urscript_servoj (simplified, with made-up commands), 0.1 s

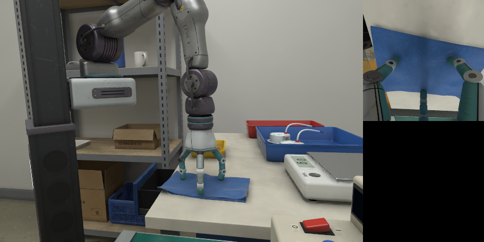R joints 69 66 107 8 1, 184 -322 763, 0 0 -100, 34 -94 0, 93, tips 0 -53 123, 46 26 123, -47 27 123. Torso joints 666. Camera -153 -757 987, 54 83 -14, 83 -55 -3
servoj([1.2014, 1.1437, 1.8615, 0.1344, 0.0210])
rq_move(55)
set_thumb([0.000, -0.053, 0.123])
set_index([0.046, 0.026, 0.123])
set_middle([-0.047, 0.027, 0.123])
set_torso([0.666])

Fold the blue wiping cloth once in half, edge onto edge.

servoj([1.2218, 1.1160, 1.9377, 0.0918, 0.0041])
rq_move(57)
set_thumb([0.000, -0.054, 0.123])
set_middle([-0.046, 0.026, 0.123])
